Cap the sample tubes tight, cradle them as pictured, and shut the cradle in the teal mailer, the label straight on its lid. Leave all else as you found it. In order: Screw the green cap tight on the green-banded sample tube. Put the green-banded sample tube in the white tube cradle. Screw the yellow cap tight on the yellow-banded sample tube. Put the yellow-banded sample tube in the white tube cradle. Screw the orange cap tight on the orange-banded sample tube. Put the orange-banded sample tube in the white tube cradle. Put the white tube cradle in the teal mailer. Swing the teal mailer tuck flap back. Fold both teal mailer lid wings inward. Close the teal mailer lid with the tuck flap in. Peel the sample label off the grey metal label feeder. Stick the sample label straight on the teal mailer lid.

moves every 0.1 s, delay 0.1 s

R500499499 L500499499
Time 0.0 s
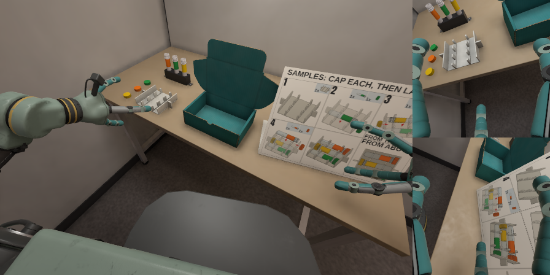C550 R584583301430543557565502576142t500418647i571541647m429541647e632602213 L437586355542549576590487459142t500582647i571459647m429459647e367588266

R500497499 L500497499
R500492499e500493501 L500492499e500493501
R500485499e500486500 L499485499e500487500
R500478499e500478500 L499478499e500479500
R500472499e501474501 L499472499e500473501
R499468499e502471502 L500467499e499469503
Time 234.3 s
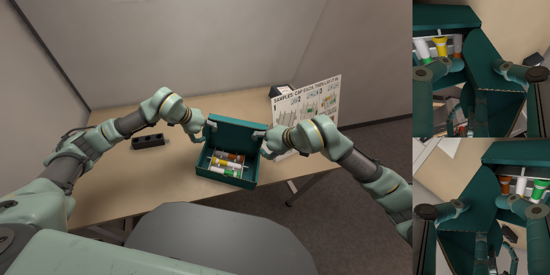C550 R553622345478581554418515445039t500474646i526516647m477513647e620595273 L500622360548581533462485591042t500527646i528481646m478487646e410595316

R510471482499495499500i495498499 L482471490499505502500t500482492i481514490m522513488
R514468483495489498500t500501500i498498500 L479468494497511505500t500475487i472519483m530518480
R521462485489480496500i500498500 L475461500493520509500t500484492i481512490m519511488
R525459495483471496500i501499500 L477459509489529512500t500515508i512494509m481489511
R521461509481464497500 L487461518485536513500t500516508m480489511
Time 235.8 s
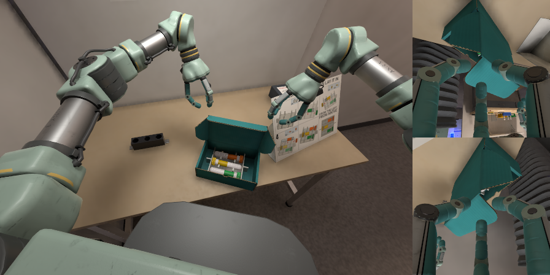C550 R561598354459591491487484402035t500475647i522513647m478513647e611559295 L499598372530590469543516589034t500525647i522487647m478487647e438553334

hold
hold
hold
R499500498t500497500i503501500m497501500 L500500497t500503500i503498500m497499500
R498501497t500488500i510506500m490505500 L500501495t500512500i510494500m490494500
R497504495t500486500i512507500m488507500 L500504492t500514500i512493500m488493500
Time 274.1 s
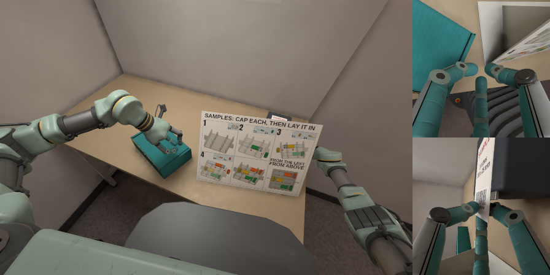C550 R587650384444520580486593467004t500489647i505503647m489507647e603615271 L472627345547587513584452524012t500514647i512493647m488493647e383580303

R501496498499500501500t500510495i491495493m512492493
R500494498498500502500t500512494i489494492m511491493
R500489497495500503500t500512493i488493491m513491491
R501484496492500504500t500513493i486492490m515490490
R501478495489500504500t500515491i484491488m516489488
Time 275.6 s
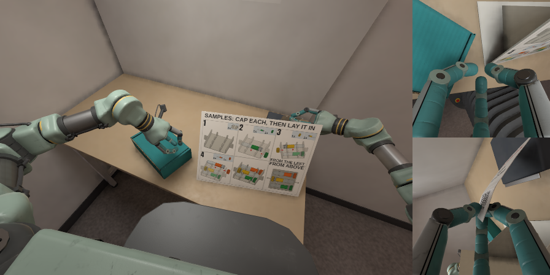C550 R596622379438540568470568433000t500492646i504502645m493505645e624592269 L472627345547587513584452524012t500514647i512493647m488493647e383579303

R534456475490500505500
R530453476490499505500
R523450478490498504500
R510444483491497504500
R499440486491496503500
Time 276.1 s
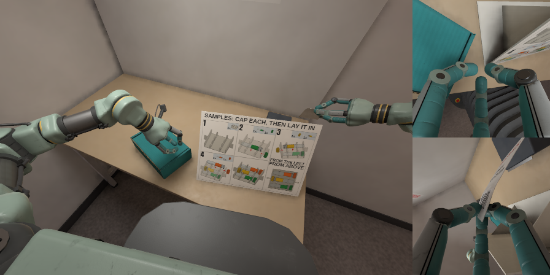C550 R609604370435545561466555423000t500492646i504502645m493505645e633578265 L472627345547587513584452524012t500514647i512493647m488493647e383580303

R489435489492495503500
R483434491491494503500
R478437492492494503500
R472444493492494503500
R461457494494494502500
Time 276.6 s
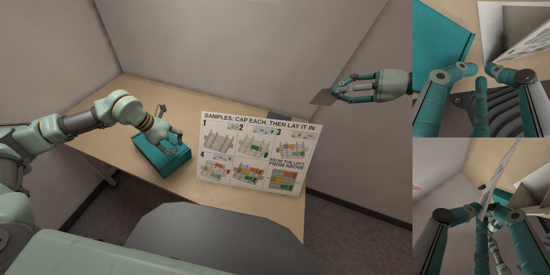C550 R606578366429549550470543415000t500492646i504502645m493505645e634563268 L472627345547587513584452524012t500514647i512493647m488493647e383580303

R450470495495493501500
R440483495496493500500
R434490496497492500500
R432495496497492501500
R430496496498492501500
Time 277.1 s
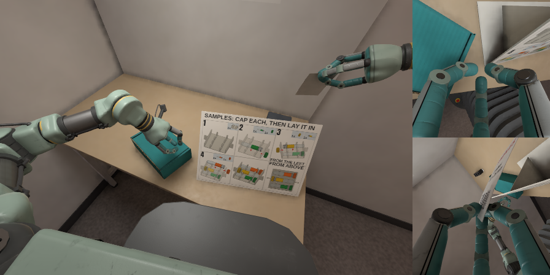C550 R585566363424552539478535409000t500492646i504502645m493505645e631558273 L472627345547587513584452524012t500514647i512493647m488493647e383580303

R431496496498493501500
R431496496498493501500
R431496496498493501500
R431496496498493501500
R431496496498493500500
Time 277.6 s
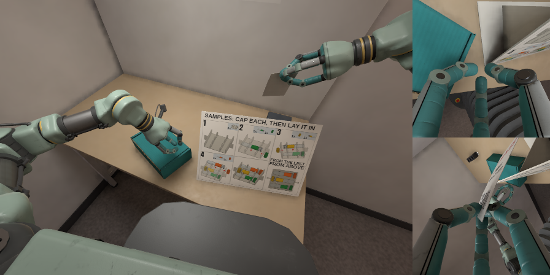C550 R555565362420552529487532406000t500492646i504502645m493505645e624559283 L472627345547587513584452524012t500514647i512493647m488493647e383579303

R432496496498493500500
R435496496498493500500
R441496496498493501500
R455496496
R470497497499497501500
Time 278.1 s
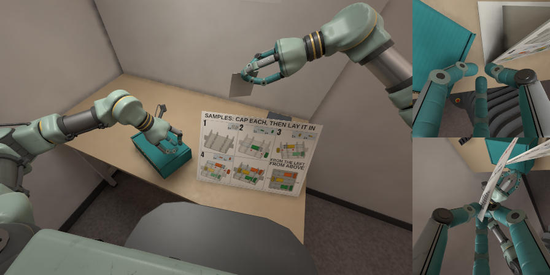C550 R527563361417553518497529404000t500492646i504502645m493505645e612558295 L472627345547587513584452524012t500514647i512493647m488493647e383579302

R485498497
hold
hold
hold
hold
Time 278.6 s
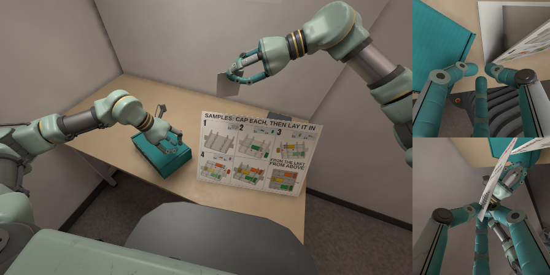C550 R519563360416552515500528404000t500492646i504502645m493505645e607558298 L472627345547587513584451524012t500514647i512493647m488493647e383579302

hold
hold
hold
R502500499
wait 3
R500498498
hold
hold
B499505497
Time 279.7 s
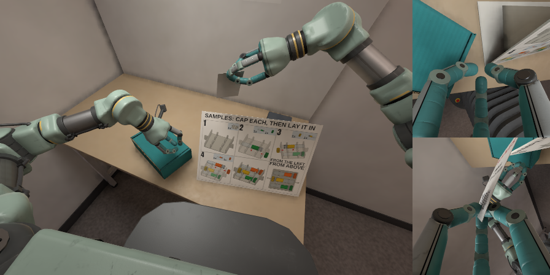C550 R519563360416552515500528404000t500492646i504502645m493505645e607558298 L472627345547587513584451524012t500514647i512493647m488493647e383579302

B498511493
R499499498 B497517488
B495523485
B494529481
B494535477
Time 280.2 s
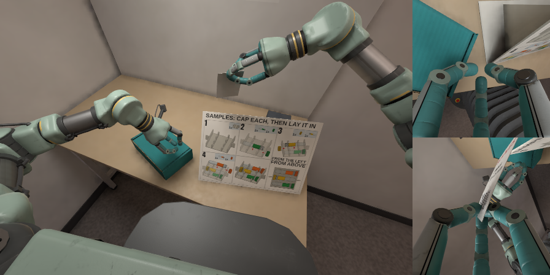C550 R519563360416552515500528404000t500492646i504502645m493505645e606558298 L471627345546588513584452524012t500514647i512493647m488493647e382579302

B493540473
B492545470
B491549468
B491553465
B490557462
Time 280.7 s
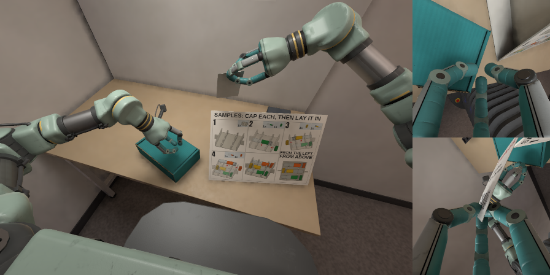C550 R519563360416552515500528404000t500492646i504502645m493505645e607559298 L472627345547588513584452524012t500514647i512493647m488493647e383579303

B490561459
B489564458
B489566456
B489568455
B489569454
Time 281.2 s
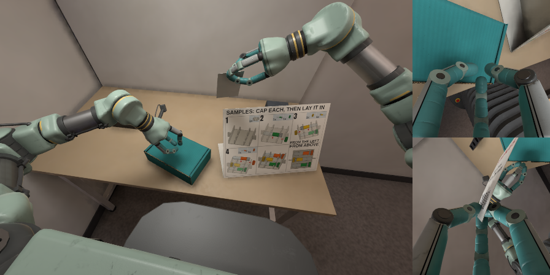C550 R519563360416552515500528404000t500492646i504502645m493505645e607559299 L472627345547587513584452524012t500514647i512493647m488493647e383580303

B488570453
B488571453
B488571453
B489570454
B489569454
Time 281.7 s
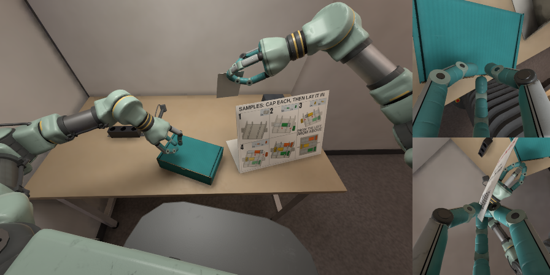C550 R519563360416552515500528404000t500492646i504502645m493505645e607559299 L472627346547587513584452524012t500514647i512493647m488493647e383580303

B489567455
B489565457
B490562459
B490559461
B490556463
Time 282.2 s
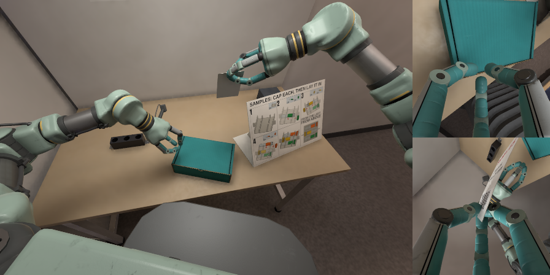C550 R519563360416552515500528404000t500492646i504502645m493505645e608559299 L472627345547587513584451524012t500514647i512493647m488493647e384580303

B491552466
B492547469
B492542472
B493537475
B494531479
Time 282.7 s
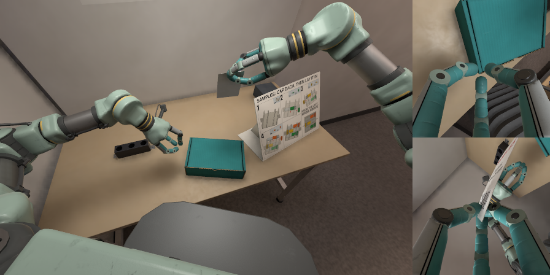C550 R519563360416552515500528404000t500492646i504502645m493505645e609559298 L472627345547587513584451524012t500514647i512493647m488493647e384580303

B495526483
B496520486
B497514490
B499508494
hold
